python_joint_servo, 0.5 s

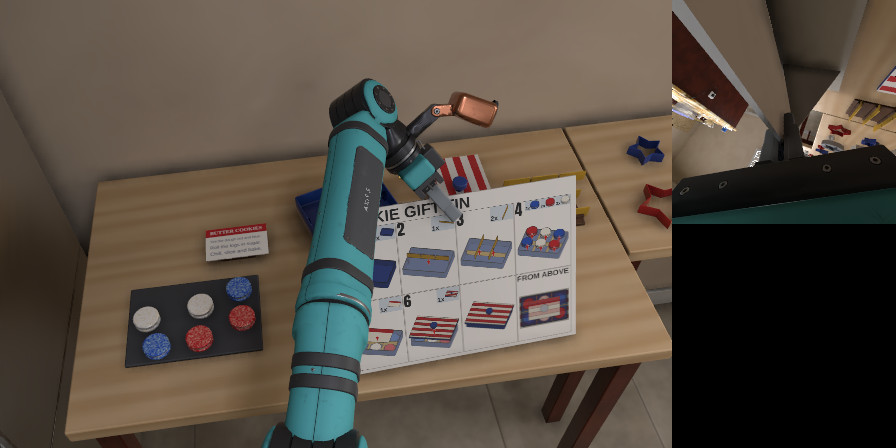R joints 6 3 86 -43 103 57, 623 -210 245, -28 -64 -71, 85 18 -50, 3. Base. Camera -118 -65 1088, 65 4 -76, 2 -100 -3
arm.servo_j([0.106, 0.053, 1.498, -0.758, 1.795, 0.992])
arm.gripper.move(0.003)
base.move(0.000, 0.000, 0.000)

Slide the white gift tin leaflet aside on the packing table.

arm.servo_j([0.102, -0.002, 1.567, -0.756, 1.788, 1.004])
arm.gripper.move(0.030)
